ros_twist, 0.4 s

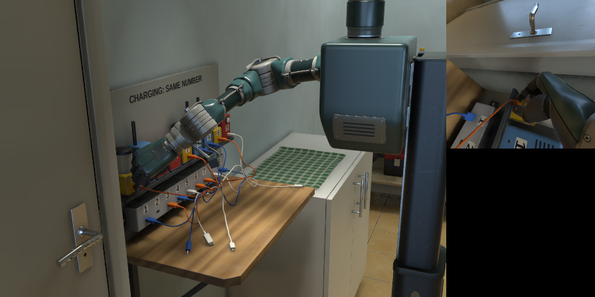R 568 114 182, 65 -14 -75, 18 98 -2, 0, tips 16 37 125, 16 57 126, 6 45 62, -10 43 56, -22 42 51. Base. Camera -145 1043 625, 43 -85 -29, -90 -44 -3

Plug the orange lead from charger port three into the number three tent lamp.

twist: {linear: {x: -0.024, y: 0.008, z: -0.002}, angular: {x: 0.00, y: 0.00, z: 0.00}}
gripper: {position: 0.000}
thumb: {thumb_x: -0.003, thumb_y: -0.022, thumb_z: 0.017}
index: {index_x: -0.007, index_y: 0.020, index_z: 0.020}
middle: {middle_x: 0.000, middle_y: 0.000, middle_z: 0.000}
ring: {ring_x: 0.000, ring_y: 0.000, ring_z: 0.000}
little: {little_x: 0.000, little_y: 0.000, little_z: 0.000}
cmd_vel: {linear: {x: 0.001, y: 0.000}, angular: {z: -0.002}}
